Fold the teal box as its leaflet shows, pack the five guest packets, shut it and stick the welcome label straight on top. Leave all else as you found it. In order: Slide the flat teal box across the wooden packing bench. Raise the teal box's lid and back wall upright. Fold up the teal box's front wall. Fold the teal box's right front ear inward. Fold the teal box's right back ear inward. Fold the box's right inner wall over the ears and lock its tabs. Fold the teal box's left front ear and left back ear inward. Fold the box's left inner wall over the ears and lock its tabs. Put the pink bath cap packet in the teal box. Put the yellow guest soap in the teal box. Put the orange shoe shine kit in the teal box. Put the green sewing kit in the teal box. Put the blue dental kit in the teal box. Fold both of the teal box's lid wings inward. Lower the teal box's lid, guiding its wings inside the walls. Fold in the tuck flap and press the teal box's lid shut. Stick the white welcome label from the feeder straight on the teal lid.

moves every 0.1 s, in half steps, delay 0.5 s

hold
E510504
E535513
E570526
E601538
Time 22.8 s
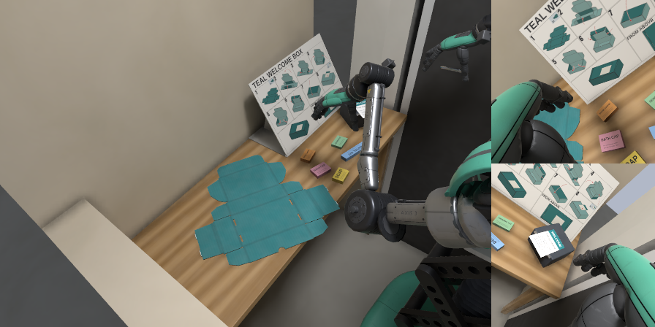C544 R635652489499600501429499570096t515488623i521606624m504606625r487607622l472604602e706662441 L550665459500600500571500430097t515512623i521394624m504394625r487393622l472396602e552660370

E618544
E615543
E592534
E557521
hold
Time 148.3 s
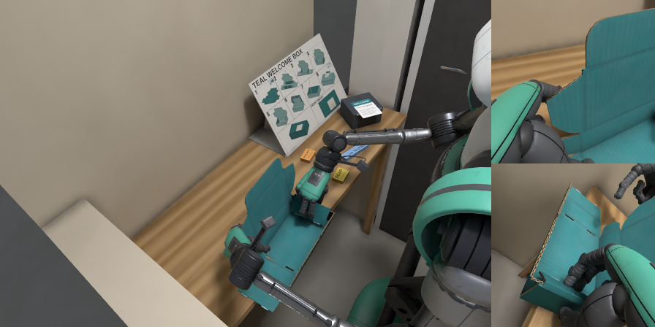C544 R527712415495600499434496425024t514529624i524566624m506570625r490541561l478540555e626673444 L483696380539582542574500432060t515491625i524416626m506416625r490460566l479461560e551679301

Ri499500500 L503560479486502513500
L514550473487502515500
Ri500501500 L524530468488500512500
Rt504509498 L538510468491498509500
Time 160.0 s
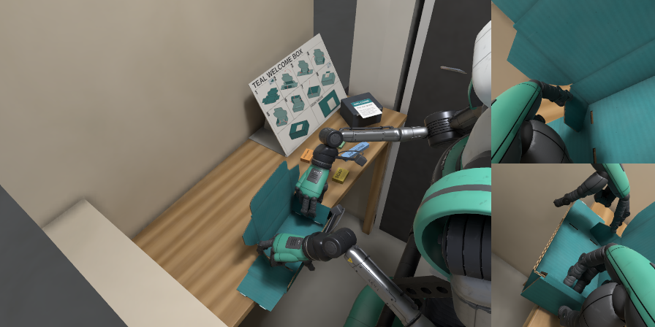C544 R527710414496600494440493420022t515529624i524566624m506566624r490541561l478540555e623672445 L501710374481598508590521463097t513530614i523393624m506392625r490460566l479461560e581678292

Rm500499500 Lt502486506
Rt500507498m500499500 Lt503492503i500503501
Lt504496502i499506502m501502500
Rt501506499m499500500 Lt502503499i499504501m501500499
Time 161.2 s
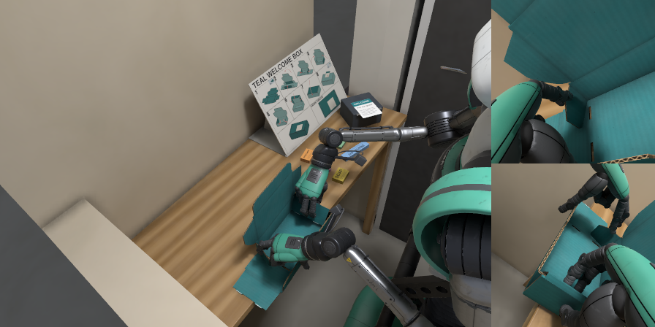C544 R527710414496600494440493420022t514530623i524567625m505567625r490541561l478540555e623672445 L501711375482598508590520462097t515517621i523392623m506391624r490460566l479461560e580678292

hold
hold
Lt501496501i500505502
Rt500501500 Lt501493502
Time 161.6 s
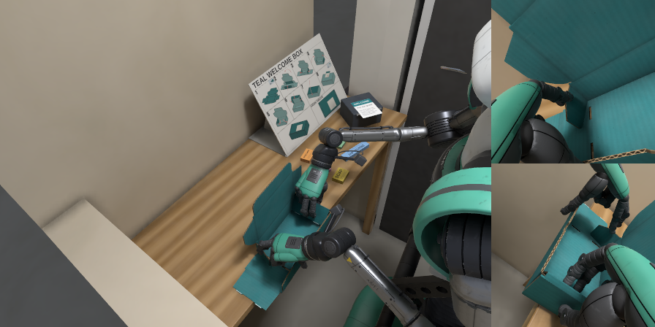C544 R527710414496600494440493420023t515530623i524567625m506568625r490541561l478540555e623672445 L501710375481598508590520462097t516511623i523394624m506392624r490460566l479461560e581678292

Lt501492502i500504501
Lt500495502
L502508499t500498501
Lt499501500m501500500
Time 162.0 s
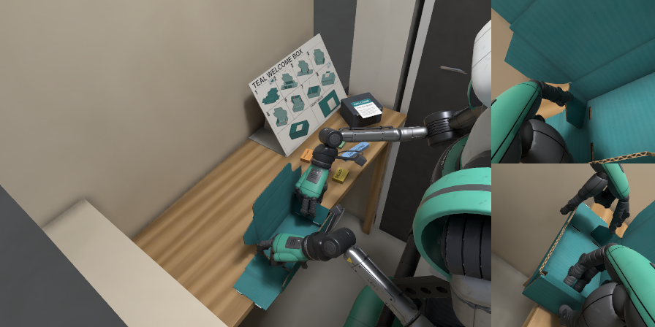C544 R527710414496600494440493420023t515529623i524567624m506568625r490541561l478540555e623672445 L501711375481598508590520462097t516512623i523394624m506392624r490460566l479461560e581678292

Rt500501500 Lt500499500i499507502
L503508496t501495501i500505502
Lt502492502
Lt501492502
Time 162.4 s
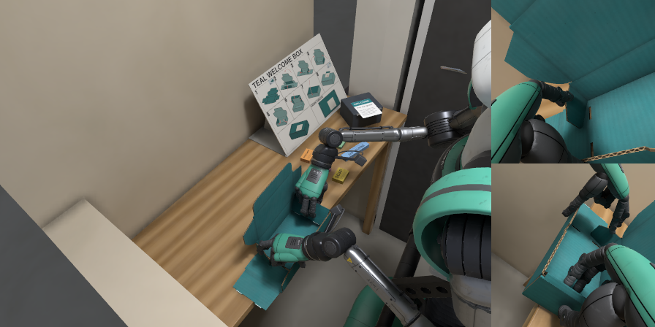C544 R527710414496600494440493420024t515529623i524567624m506568625r490541561l478540555e623672445 L501711375481598508590520462097t517506625i523394624m506392624r490460566l479461560e581678292

Ri500497499 Li499506502
Rt501501500 Lt500497500i499507502
L500508500
hold
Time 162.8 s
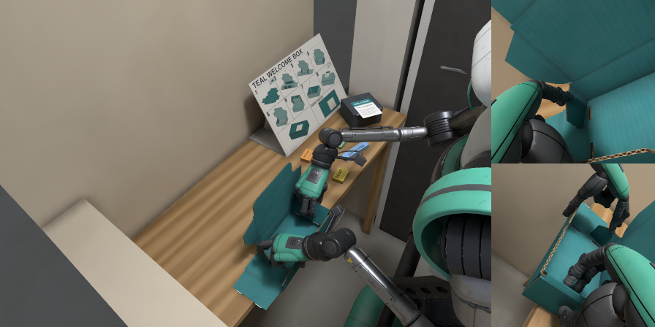C544 R527710414496600494440493420024t515528623i524567624m506568625r490541561l478540555e623672445 L501710374481598508590521462097t517504625i523394624m507391624r490460566l479461560e581678292

hold
hold
hold
R499502498502500499500t500498500i500503501m500496500r500499505l501499504
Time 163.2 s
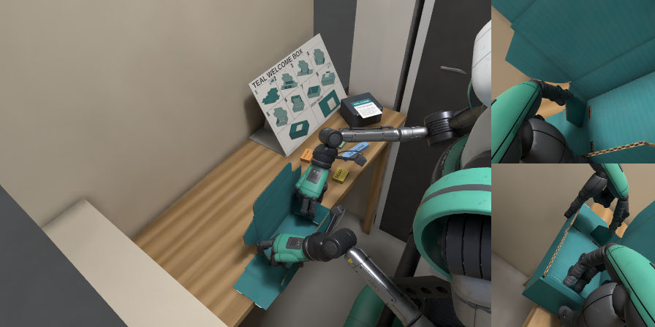C544 R527710414496600494440493420024t515528624i524566624m506568625r490541561l478540555e623672445 L501711374481598508590520462094t518500626i523392624m507391624r490460566l479461560e581678291

R497506495505502497500m500496501
R497508495505502496500i500504501
R498508496505502496500t500505499i499500500m500500499r500500501
R499508498505502496500t501514497i499495499m500498498r500500497l500500498
R500508500506500495500t502521494i499491498m500495497
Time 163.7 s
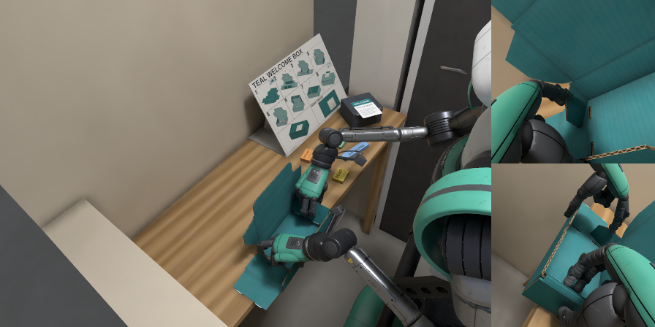C544 R527710414496600494440493420025t515528624i524566624m506568625r490541561l478540555e623672445 L501710374481598508590521462095t518501626i523393624m507391624r490460566l479461560e581678292

R500506500t502520495m500493498l501500497
R499504498502500499500i499494499m500493498r500500497l501500497
Rt501511497i499494499m500493498
Rt500511497r500500497l500500498
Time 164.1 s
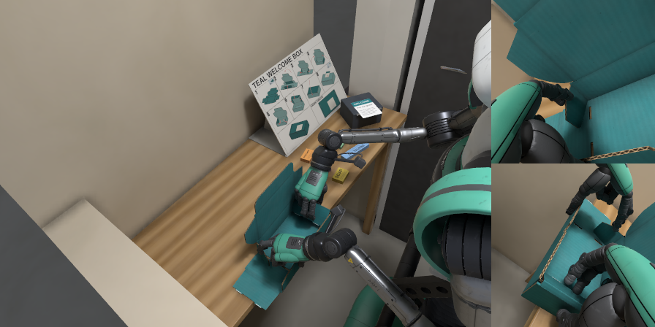C544 R527711414498600498439497421027t515526624i523569625m506566625r490540566l479539559e622672445 L501710374481598508590521462095t518501626i524392624m507391624r490460566l479461560e581678292

Rt501512497i500494499m500493498r500500497l500500498 Li500506502
Rt501513496l500500498
R497502499t502523490i499489496m499489495r499501498l500501498
R497502499501500497500t503531486i498486495m499485493r499501498 Lt502496501
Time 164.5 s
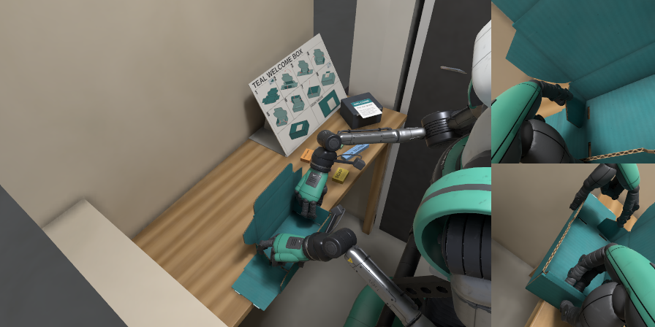C544 R527712414500600500439501421013t516535622i523563624m506563624r491540563l479539556e622672445 L501710374481598508590521462095t517501626i523392623m507391624r490460566l479461560e581678292

R497502499503500496500t503531485i498486494l500501499
R496500500504500498500i498485494m499484492r500501498l500501499
R496500500504500498500t503530485
R496500502503500496500i498485494r500501499l500501499
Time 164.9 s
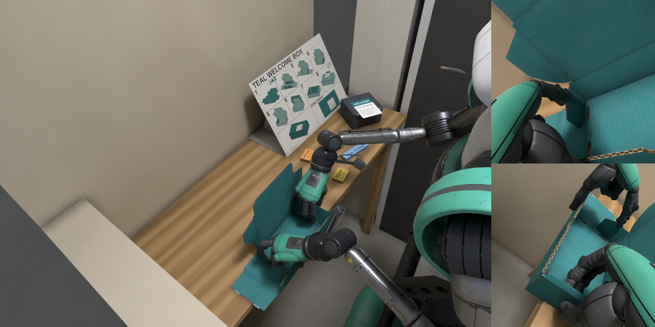C544 R527712414500600501438501421012t516535623i523562624m507561624r491540559l479539553e622672445 L501710374481598508590521462095t517501626i523392623m507391624r490460566l479461560e581678292

R496502502503500496500r500502499
R498504501
R498508501 Li500506502
R500510500
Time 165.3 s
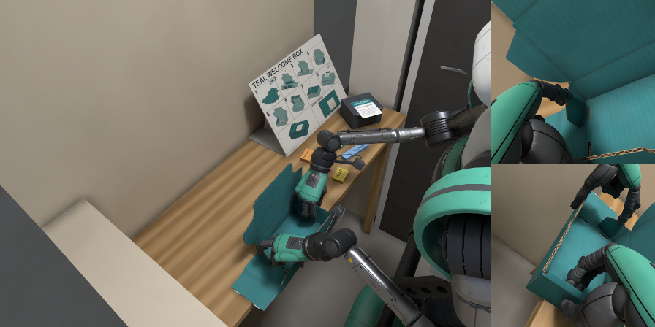C544 R527712414502600502438503421009t516537622i523560624m507561624r490541557l479541552e621672445 L501711374481598508590520462094t517500626i523392623m507391624r490460566l479461560e581678292

R500512500 Lt500497500
R500516500
R498518501
R500520500
